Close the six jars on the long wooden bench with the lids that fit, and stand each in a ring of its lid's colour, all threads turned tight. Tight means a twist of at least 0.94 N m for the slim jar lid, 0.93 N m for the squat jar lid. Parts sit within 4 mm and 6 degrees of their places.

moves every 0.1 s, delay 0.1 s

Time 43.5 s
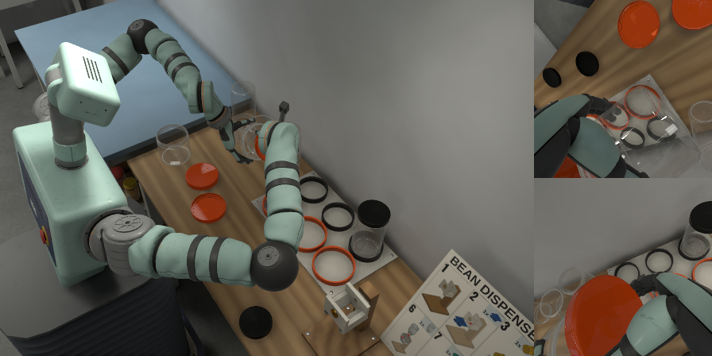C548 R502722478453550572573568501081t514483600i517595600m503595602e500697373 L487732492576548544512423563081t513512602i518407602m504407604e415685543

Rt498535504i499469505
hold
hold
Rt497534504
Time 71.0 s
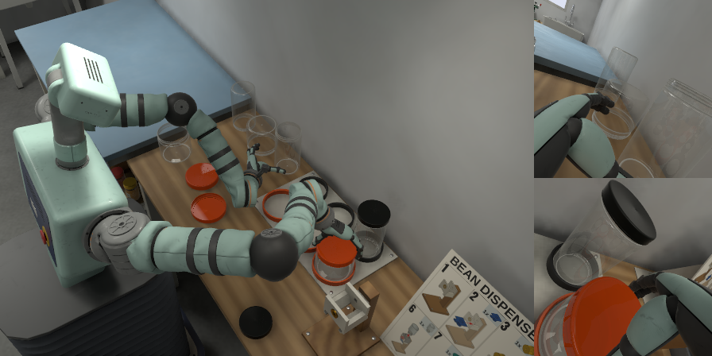C548 R543769431496600494597503476081t513481599i517593601m503592604e499691375 L502776519577531556559500419081t513528592i518394593m504393594e438719510

Rt499508503i499493502m501496501
Rt500499500i500501500m500501500
Rt500499499i500501500m500501500
Rt500498498i500500499m500501499
Rt499497498i500500499m500501499
Rt499496496i500505496m500506495
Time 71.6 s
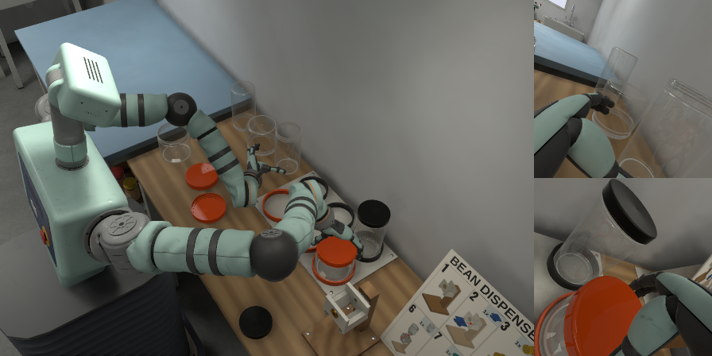C548 R543769431496600494597503476081t513478598i517596600m503595603e499691375 L502776519577531556559500419081t513528592i518394593m504393594e438719510

Rt499492493i500514490m501511491
Rt497494494m501510492
Rt500498497i500507495
R499496501t501501500i500500501
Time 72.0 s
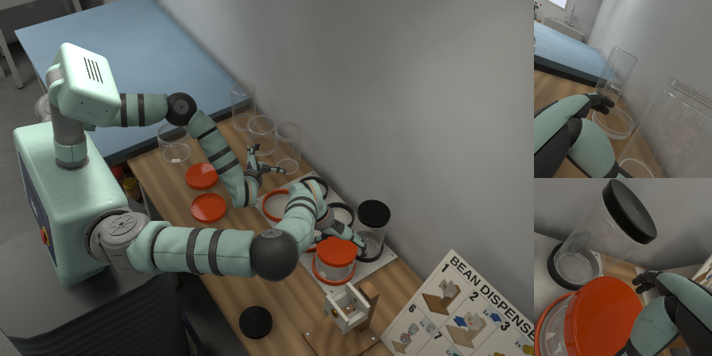C548 R543769431496600494597503476081t511470591i517608591m503605595e499691375 L502776519577531556559500419081t513528592i518394593m504393594e438719510

R499489501i500497503m500501500
R498481500501499500500
R497475498509493500500
R495473495518487499500
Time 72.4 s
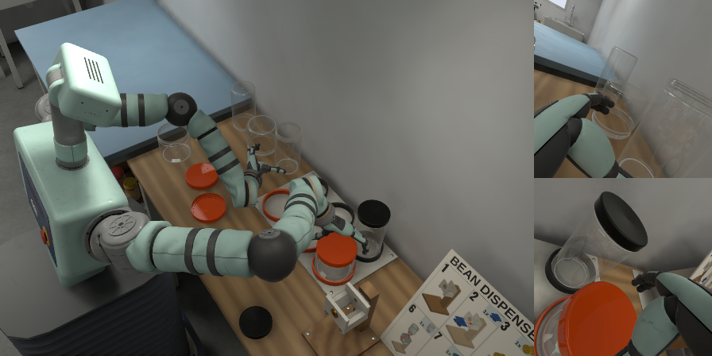C548 R543764431496600496597503478081t513472592i517606593m503607594e499690374 L502776519577531556559500419081t513528592i518394593m504393594e438719510

R490476489523483497500
R483481484523482494500
R476483481521482491500
R470483479518481488500
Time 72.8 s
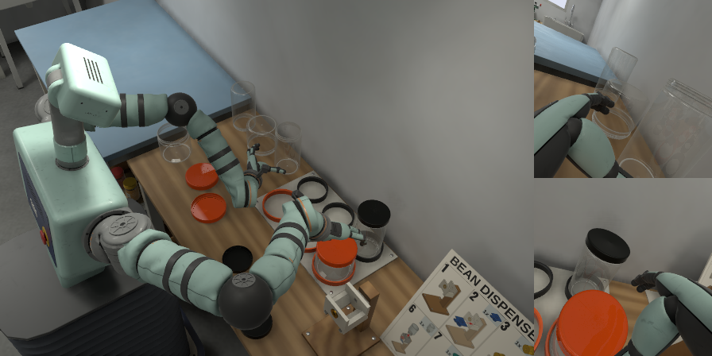C548 R538755426499596528600500504081t513472592i517606593m503607594e488690351 L502776519577531556559500419081t513528592i518394593m504393594e438719510

R468485478513481486500
R468488478509481485500
R470493480506482486500
R472497482503482486500
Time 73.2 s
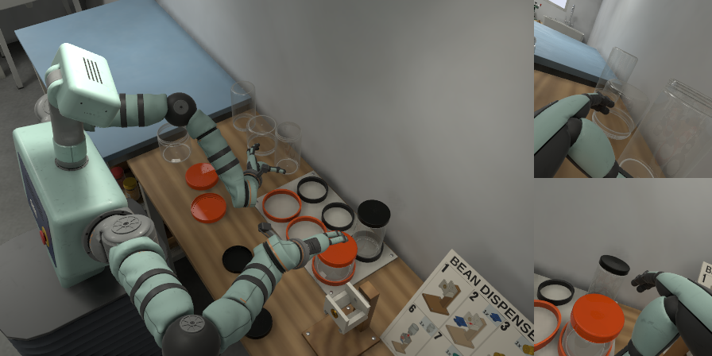C548 R525749417509589545592475530081t513472592i517606593m503607594e467689332 L502776519577531556559500419081t513528592i518394593m504393594e438719510

R473502482500481486500
R472507481498478486500
R469513480494475485500
R468518479491472485500
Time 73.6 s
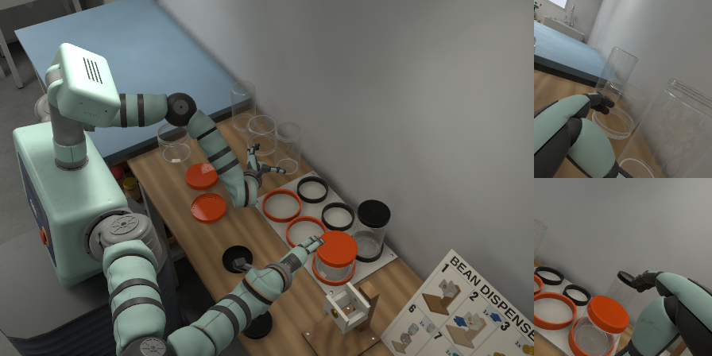C548 R514751409514587548571457556081t513472592i517606593m503607594e451692324 L502776519577531556559500419081t513528592i518394593m504393594e438719510

R469522479489470486500
R470525480488470488500e497495500
R473526482486470491500e509489504
R476524485484469493500e517487507
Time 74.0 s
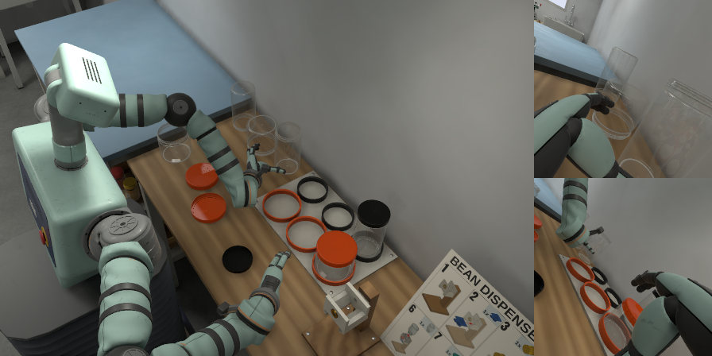C548 R501761400514591540530458586081t513472592i517606593m503607594e443693321 L502776519577531556559500419081t513528592i518394593m504393594e438719510

R479522487484469495500
R482519489483469497500
R486516492482469499500
R490513495482470500500
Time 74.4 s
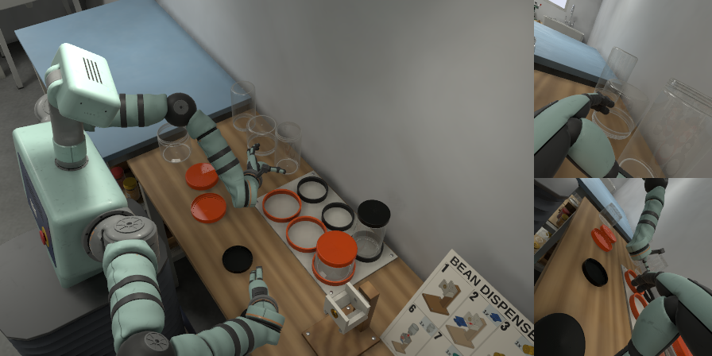C548 R493771394506597521484480597081t513472592i517606593m503607594e451688325 L502776519577531556559500419081t513528592i518394593m504393594e438719510

R495511499484473502500
R498511501487478502500
R498512501492487501500
R498512500
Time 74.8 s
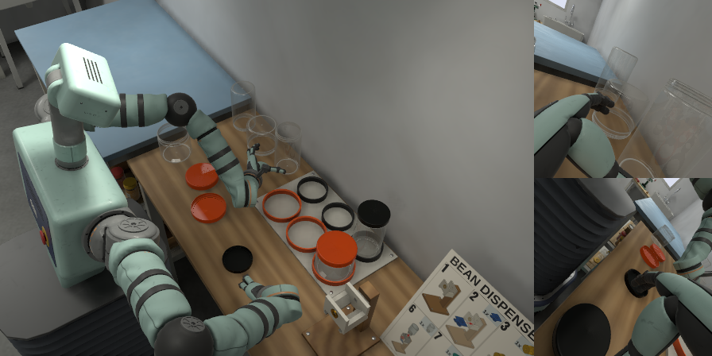C548 R491777393501600501450499586081t513472592i517606593m503607594e464688331 L502776519577531556559500419081t513528592i518394593m504393594e438719510

R498507500
R499500500500500500500
R499498500
hold
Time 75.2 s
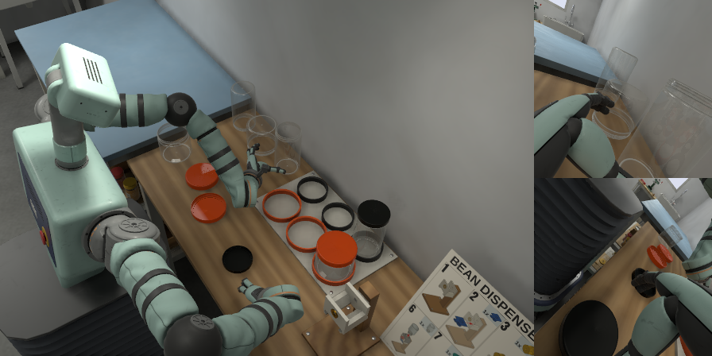C548 R491780393500600500448500586081t513472592i517606593m503607594e468690332 L502776519577531556559500419081t513528592i518394593m504393594e438719510

Rt500502502i500497502m500497502 L499499501t500499501i500502502m500503502
R499501500t500507506i500495504m500495504 L502500503t500494505i500507506m500505504
R499504500t500510507m500495504 L506501506t500490507i500509507
R499508500t500507505i500495504m500495504 L512504510i500506504m500505503
R499512501t500501500i500495504m500494504 L516506513t500499500i500504502m500505503
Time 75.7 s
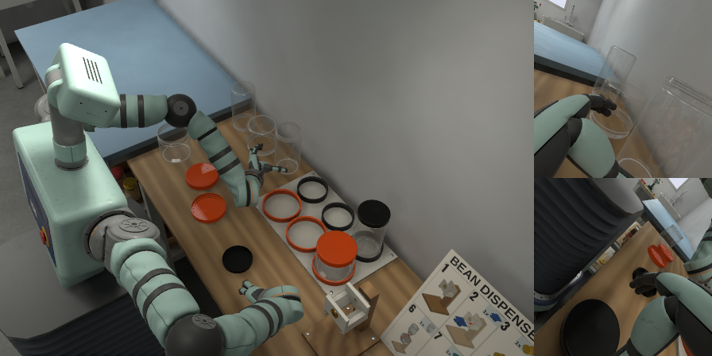C548 R491781393500600500448500586081t513477597i517602597m503603598e468690333 L504776520577531556559500419081t513523596i518399597m504397597e438720510

R499515500 L517506513t500502499i500502501m500504503
R498515500t500500499 L517505512t500501500
R498513500t500502501m500499500 L513504510t500498501
R498511500i500498500 L510502508t500495502i500504502m500503501
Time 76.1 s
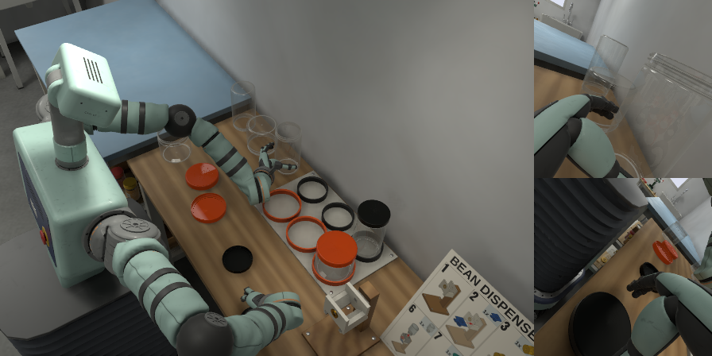C548 R491788393500600500448500586081t513479597i517597600m504597601e472693335 L512780526576531557559500420081t513521598i518403600m504402601e438728506

R499507500t501501502i500499500 L506501506t500499500i501500500m500501500
R499504501t500501501 L502500504t500498501i500502501m500501500e497510497
Lt500501500i500498499m500499500
hold
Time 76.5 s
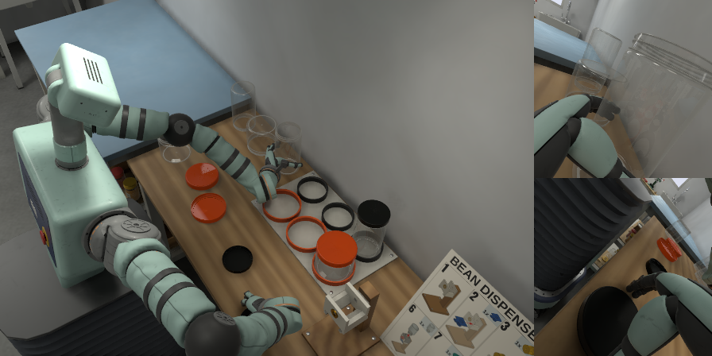C548 R491792393500600500448500586081t513481600i517596600m504597601e475694336 L516781529577531556559500419081t513518599i518405600m504404601e437732503

R499498500 L498498500
hold
hold
Rt500502501i500496502m500498502 Lt500497502i500503502m500503502
Rt500504502i500494503m500495503 Lt500494503i500505503m500505503
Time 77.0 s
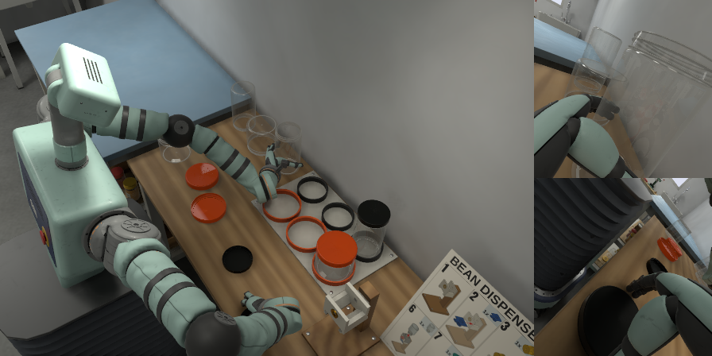C548 R491792393500600500448500586081t513482600i517596600m504597601e475694336 L516781529577531556559500419081t513518599i518403600m504403601e437732503

Rt500504502 Li500505503m500506503
Rt500504502i501496503m500494503 Lt500494503i500506503m500506502
Rt500505502i500496502m500494502 Lt500500499i500501500m500506501
Rt500504502i500496502 Lt500501500m500505501
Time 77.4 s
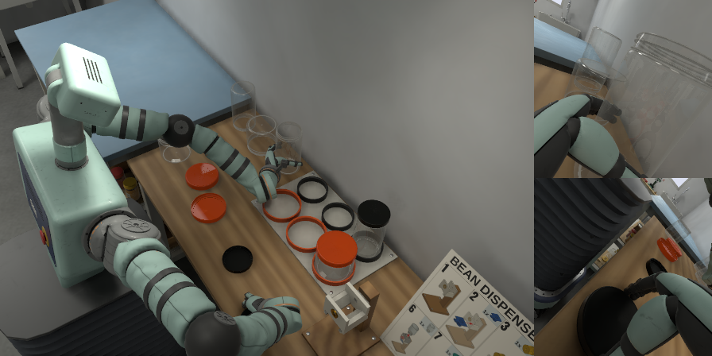C548 R491792393500600500448500586081t513487602i518590604m503593604e475694336 L516781529577531556559500419081t513514602i518408603m504410605e437732503

Rt500504502i500495501m500493501 Li500499499m500505500
Ri500495501 Lm500506500
Rt500499500i500499500 Lm500505500
Ri500501500m500496501 Lt500489503i500503501m500503500
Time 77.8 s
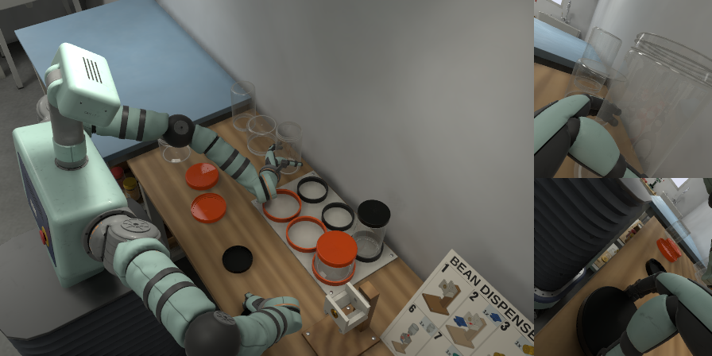C548 R491792393500600501448499586081t512489603i518585605m504590605e475694336 L516781529577531556559500419081t513515602i518407602m504416605e437733503

Lt501470506i499515504m500508501
Lt501455502i499525504m500514500
Rt500509503i500494502m500499501 Lt501455499i499527503m500520499
Rt501527505i500482503m500492501 Lt501454495i500528503m500527496
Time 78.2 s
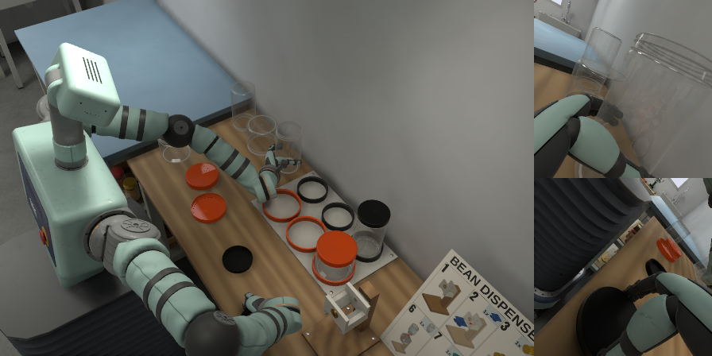C548 R491792393500600501448499586081t512488603i518587605m504590605e475694336 L516781529577531556559500419075t513502605i517414604m504415605e437733503

Rt502544502i499471502m500486501 Li499531504m500528497
Rt502548500i499467501m500483501
R499499500t503549499i499465499 L498497500t502455495m500524497
R499493500i499464498m500487500 L499490500
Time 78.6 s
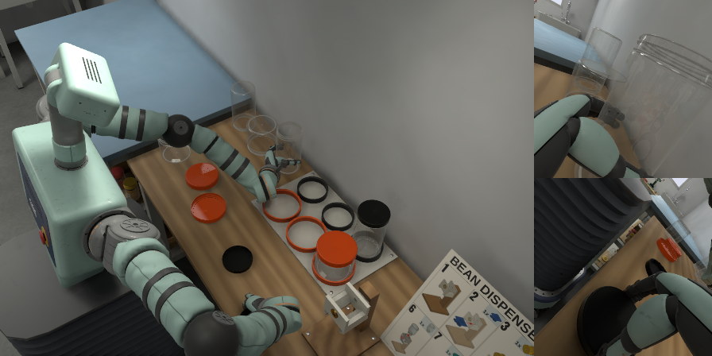C548 R491791393500600500448500586078t512493604i518585605m503584605e475694336 L516781529577531556559500419074t512505604i517416606m504420606e437733503

R499485500500498499500t503548497i498464498 L499482500498499499500t502452495m500520497
R498481500503488494500 L498477500492494492500
R496481501506478488500 L497476500485488485500
R496481504507473484500 L496480500481484481500
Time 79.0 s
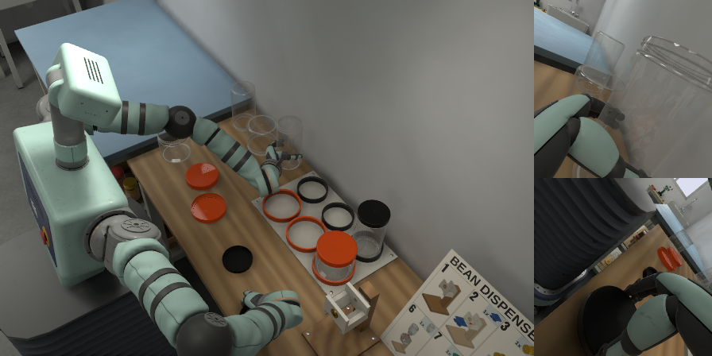C548 R491786393507600504438501578077t512494604i518584605m503584605e472692334 L516774529576529559564488424074t511505604i517416606m503421606e438727506

R497480508507472483500 L495485499480481480500
R497477514507471483500 L493486499481479479500
R497472519507471483500 L490486499482478479500
R498467524508472483500 L488484500483477480500
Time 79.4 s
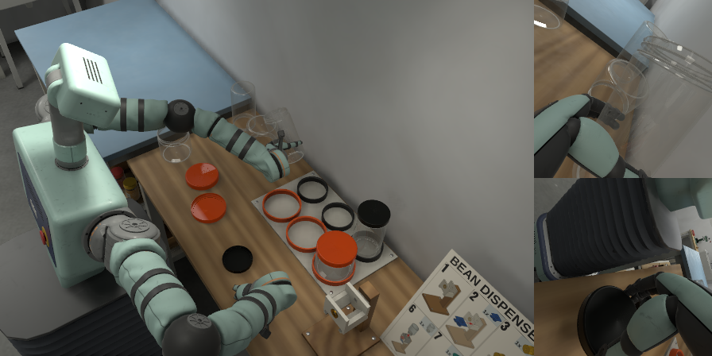C548 R491776398527594522412514546077t512494605i518584605m503584605e467689332 L514768529565526572572448454074t511505604i517416606m503421606e438722507

R498464527508472484500e499501499 L487483500483477481500
R498460530507472483500t504547497 L485482500484476481500e500482509
R498457533507472483500 L484481500485474481500e499481510
R498456535508472483500 L483480501486473482500e497482513
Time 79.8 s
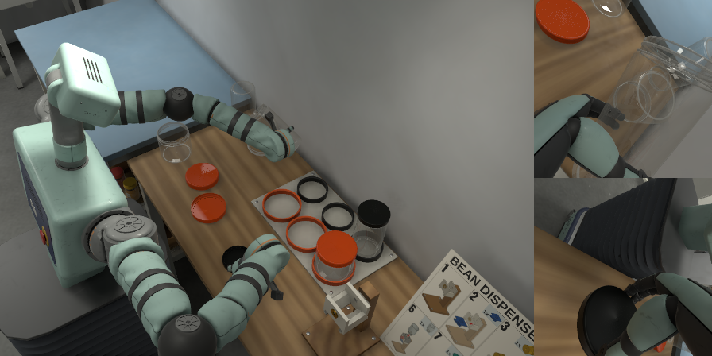C548 R491757413535580549408538503077t512494605i518584605m503584605e467688332 L507760529540530586558419501074t511505604i517416606m503421606e438713513

R499456537508473483500 L483480501487472483500t504452495i500528502e496482514
R499457539507473483500 L482480501488472484500
R499459540507473483500 L482480502488471485500
R500462540508472482500 L482481503488470485500
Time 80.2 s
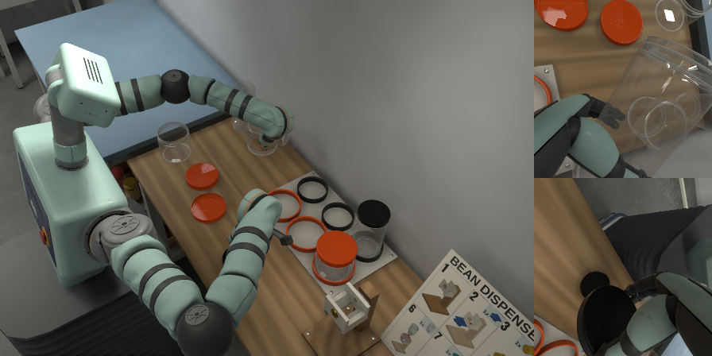C548 R490741428530567568423559476077t513494605i518584605m503583605e472687337 L500753529515539591532411533074t511505604i518417606m503420606e436707519

R500465540508472482500 L482483502488470486500
R499469540508473481500 L482484502489469487500
R500472541508473481500e521490530 L482485503489468487500
R500475541507473480500t502547497i499463498m502488500e520491532 L481485503490469488500
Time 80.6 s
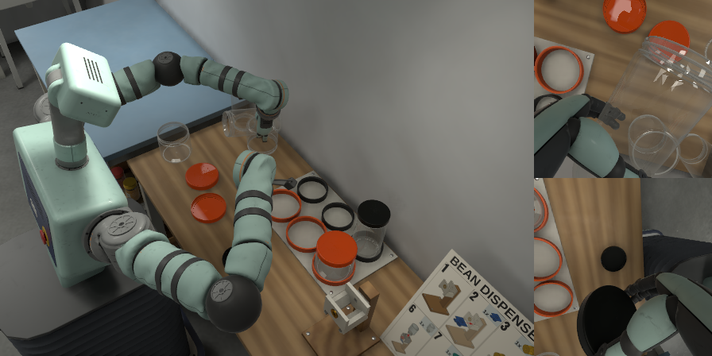C548 R490726447514552584458580458077t513494605i518584605m503583605e483685348 L492747529484555582492416554074t511505604i518417606m503420606e431699527

R499478542507473480500e519493533 L481486504490469489500
R500483542507474480500 L481488504490468489500
R501487543508474479500 L480489504490467490500
R500490543508475478500 L480490504489467491500
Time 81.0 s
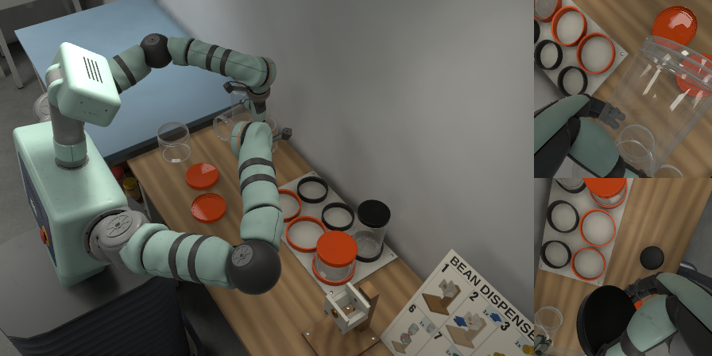C548 R490717466491542590503591458077t512494604i519584605m504584605e491681362 L483742530460570559452429552074t511505604i518417606m503420606e423692538

R500492543507475478500 L480490504489468491500
R500493541507475477500 L480491504490468491500
R500494538507476477500 L482492504490467492500t505452495i498527502
R500495534507477476500t503546498 L484492504489467493500
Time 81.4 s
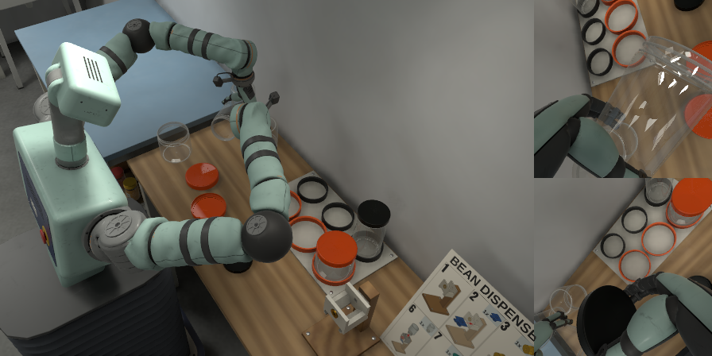C548 R490714484469540587547585477077t512494604i519584605m504584605e496681377 L475739530450584524422445530074t511505604i518417606m503420606e410687548

R500496530508478476500 L485493503488467493500
R500497524508478476500 L488494502489468493500
R499498519507479475500 L491494502489468493500e474495511
R498500513507482477500 L494495500490471494500e479496508
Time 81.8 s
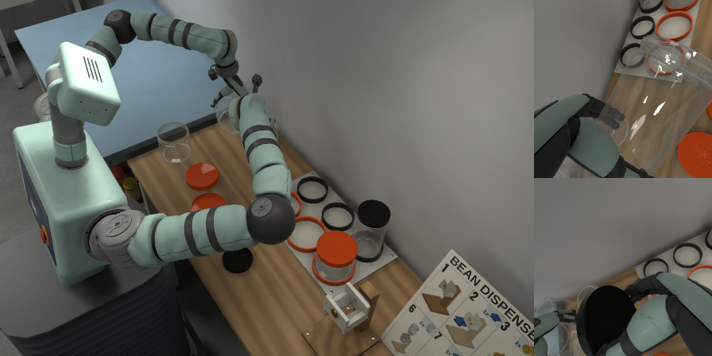C548 R489713497456545578578563508077t512494604i519584605m504584605e498681387 L470737530458590485410457495074t513505604i517416606m503421606e397685556

R496502508506485480500 L497495498491476495500e485497505
R495505507504491488500 L501495496494485497500t502452495i500526502
R495505507502497496500 L503495495497493498500
R497503504t504546498i497463498 L502497496499497499500
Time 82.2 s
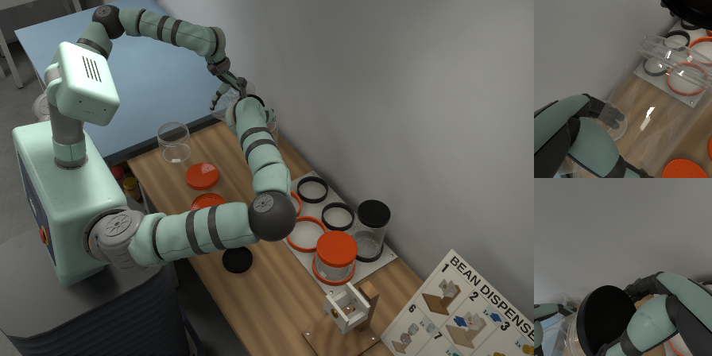C548 R487715502453551572587541527077t512494604i519584605m504584605e499683390 L470735529472589464412461472074t513505604i517417606m503421606e389683559

R498500501500500500500
hold
hold
hold
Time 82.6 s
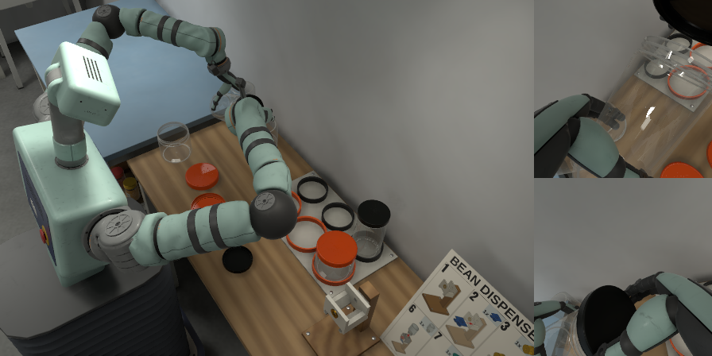C548 R487715502453551572587541527077t513493604i517584605m503583606e499683391 L470735528473589463413461471073t512505604i517417606m503421606e389682558

L499498499
R500499498 L499498498
R501499498
Lt502453495
R499499499 Li499525502
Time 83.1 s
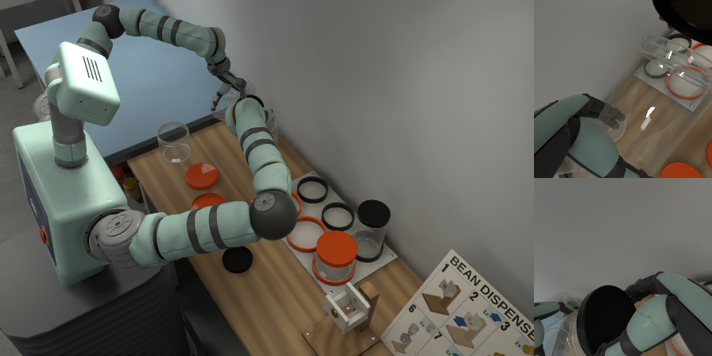C548 R487715502453551572587541527077t514493604i517584605m503583606e499683391 L470735528473589463413461471073t512505604i517417606m503421606e389682558

Rt502545498i499462498 Lm502521497
hold
R497501500
R495504502500499500500
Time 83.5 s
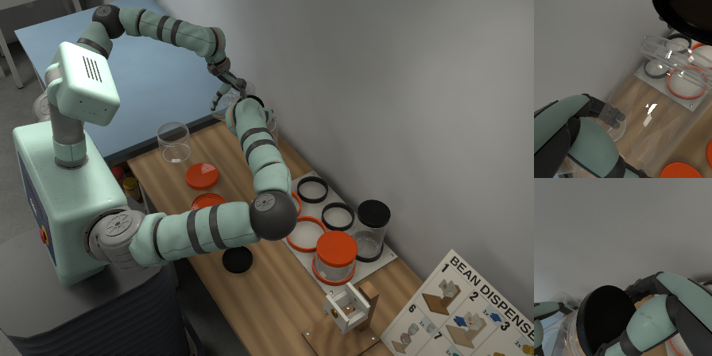C548 R487716502453551572587541527077t514493604i517584605m503583606e499683391 L470735528473589463413461471073t512504604i517417606m504420606e389682558

R493507503
R493508504500499501500t501545499
R494506504
R495504504
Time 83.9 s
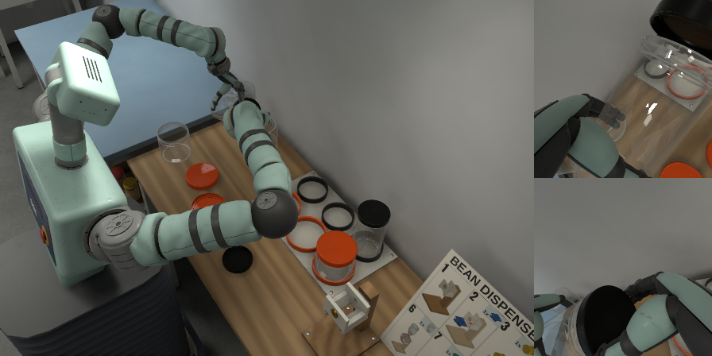C548 R485719504452550572586542529078t513493604i517584605m503583606e500685393 L470735528473589463413461471073t512504604i517417606m504420606e389682558

R495502504
R496502504e499498507
R496501504e500499506
R497500503
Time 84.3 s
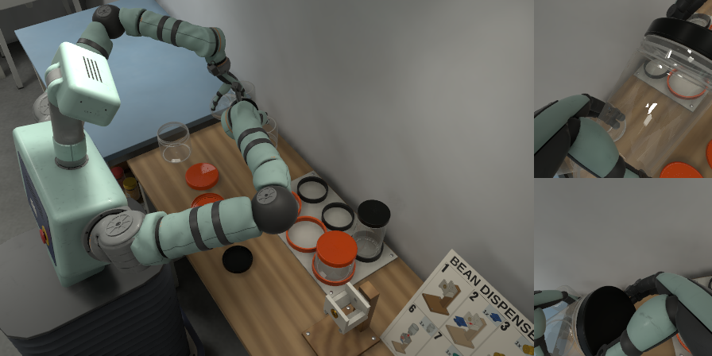C548 R483721506452550572586542528078t512493604i517583605m503583606e500685395 L470735528473589463413461471073t512504604i517417606m504420606e389682558

R497500502 L500498499
R497501502 L500498498
Lt505453496i499524502m500521498
hold
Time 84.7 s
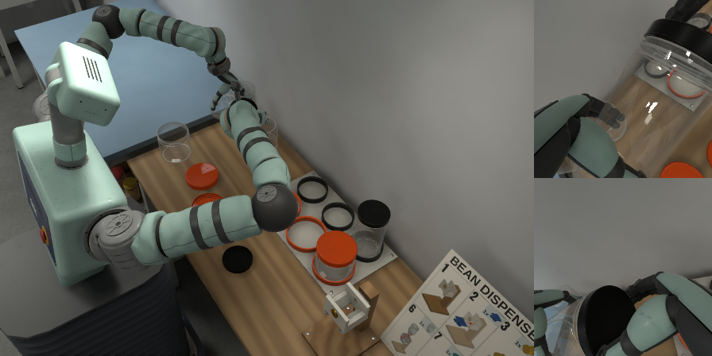C548 R483721507452550572586542528078t512492604i517583605m503583606e500685397 L470735528473589463413461471073t510504604i517417606m503420606e389682558

hold
R499499499
R500498497500500500500
R500497498
R500496501
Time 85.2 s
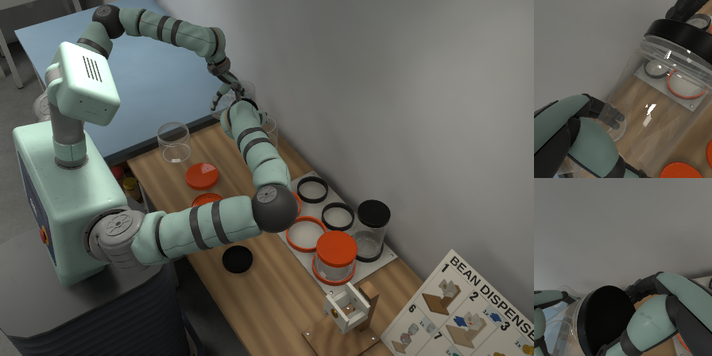C548 R483721506452550572586542528078t512493604i517583605m503583606e500685396 L470735528473589463413461471073t512505604i517417606m503421606e389682558

hold
hold
R499499501499500499500
R498499501498499499500
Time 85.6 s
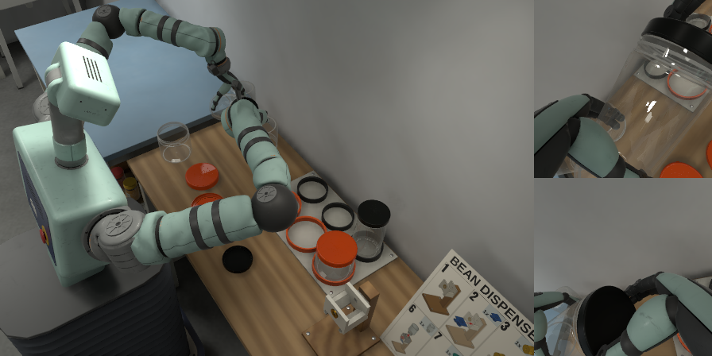C548 R483721507452551572586542528078t512492604i517583605m503583606e500685396 L470735528473589463413461471073t512505604i516417606m503421606e389682558

R497500502497498499500
R497500502
R497500502499499499500
R497501502
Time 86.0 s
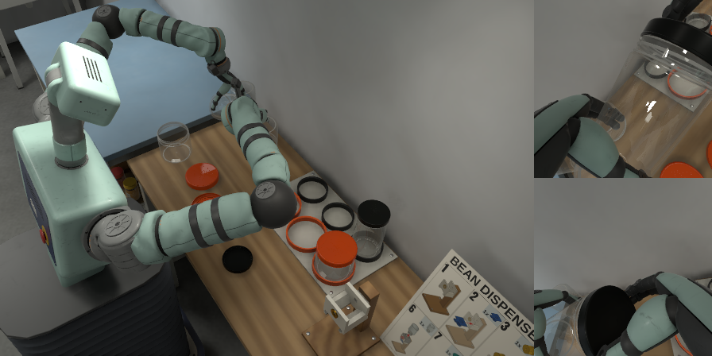C548 R483721507452554569586542528078t512492604i517583605m503583606e500684398 L470735528473589463413461471073t512505604i516417606m503421606e389682558

R497500502
hold
R497500501
Li501523502
hold
R498499499502501501500
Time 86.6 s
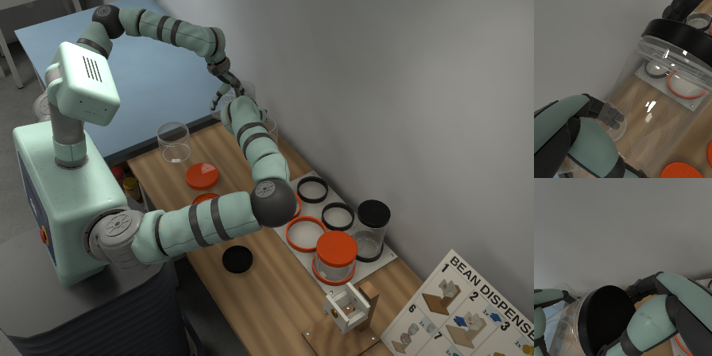C548 R483721508452554569587542528078t512492604i517583605m503583606e500684398 L470735528473589463413461471073t511504604i516417606m503420606e389683559

R499499497505502501500
R500499496505502501500
R500498496504502501500
R500497498t503545499
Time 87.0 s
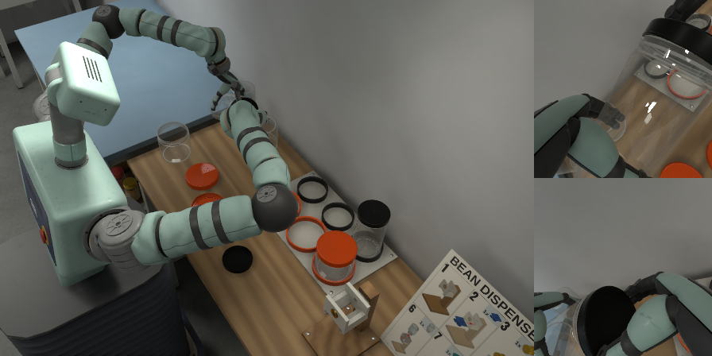C548 R483721507453550573587541528078t512492604i517583605m503583606e500685396 L470735528473589463413461471073t512504604i517417606m503420607e389682558

R500497500
R500498501
hold
hold
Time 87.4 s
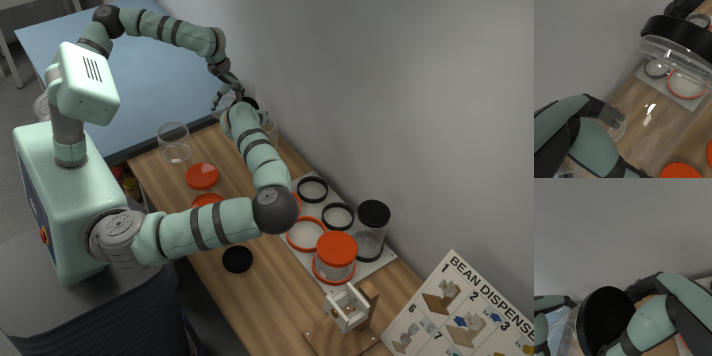C548 R484720507453548574587541528078t512493604i517583605m503583606e500686396 L470735528473589463413461471073t512504604i517417606m503420607e389682558

hold
R499498500499499500500
R498498501497497500500
R498499501496497500500
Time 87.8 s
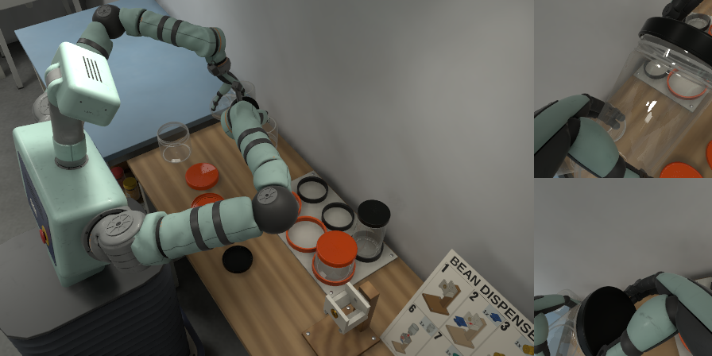C548 R484720507452549573586542528078t512493604i517583605m503583606e500686396 L470735528473589463413461471073t512504604i517417606m503420607e389682558

R499499501497497500500
R498499501
R498500501
R498500501
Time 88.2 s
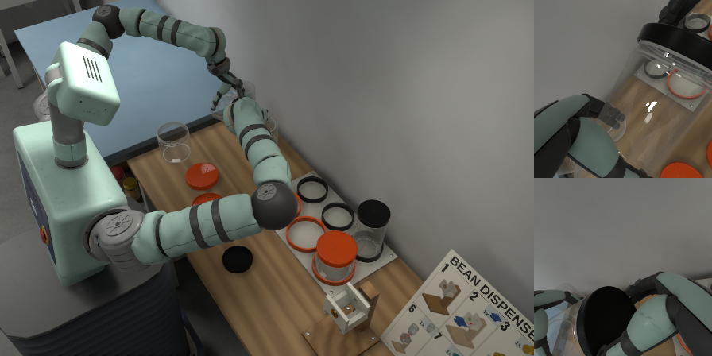C548 R483721508450552569585543530078t512493604i518583605m503583606e500685397 L470735528473589463412461471073t512504604i517417606m503420607e389682558

Rt503544499i499462497m501489500
hold
hold
R497500500494506508500
R497500500488512519500
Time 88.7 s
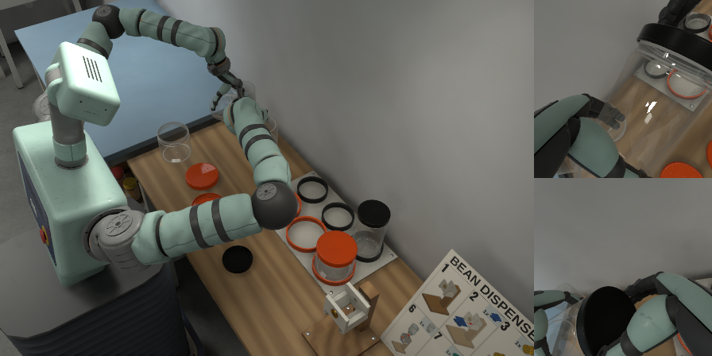C548 R483721508450552569585545528078t511492604i518583605m503582606e500685398 L470735528473589463413461471073t512504604i517417606m503420607e389682558

R498500500482518529500
R498500500478523535500t506544500m500490500
R497499500476525538500
R497499500475525539500
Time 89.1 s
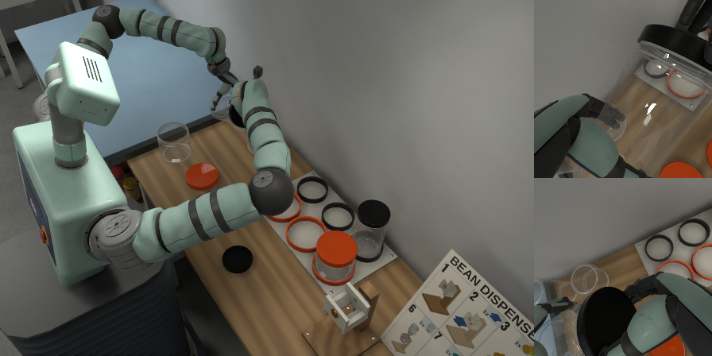C548 R483721508448548570558580488078t510492604i518582605m503582606e499683404 L470735528473589463413461471073t512504604i517417606m503420607e389682558

R497499500475525539500 Li500522502m500522497
R497499500476525539500
R497499500476525539500
R497499500475526539500
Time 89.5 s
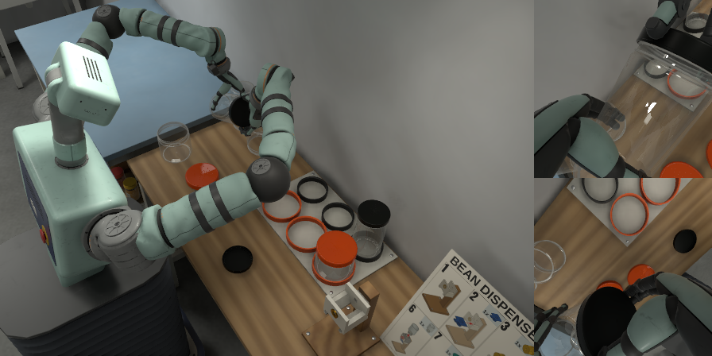C548 R483721508448544573494583445078t511492604i518582605m503582606e497685415 L470735528473589463413461471073t511504604i517417606m503420607e389682558

R497499500475526540500t506544500
R497499500476525540500
R498499500476525539500e503523506
R498499500476526539500
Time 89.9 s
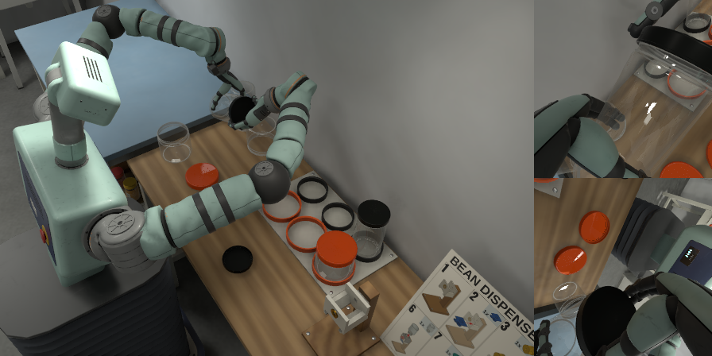C548 R482720508451542576432537436078t513492604i518582605m503582606e498694420 L470735528473589463413461471073t511504604i517417606m502420607e389682558

R498499500476526539500
R499499500476525540500
R499499500476525540500
R499500500476526539500e507519473
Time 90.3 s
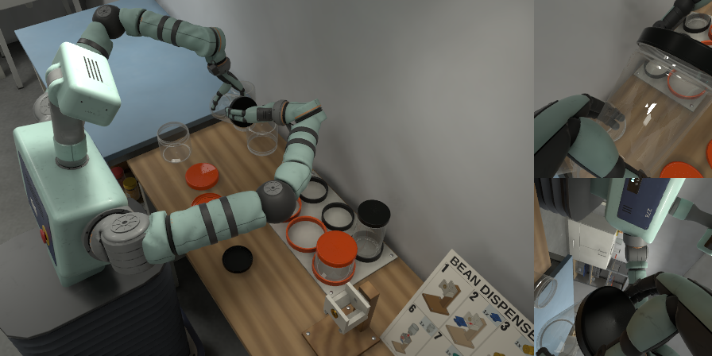C548 R482720509456544578411469467078t514492604i518582605m503582606e501704416 L470735528473589463413461471073t511504604i517417606m502420606e389683558

R498500500476526539500
R498499500476526540500
R499500500476526540500
R499500501476525540500
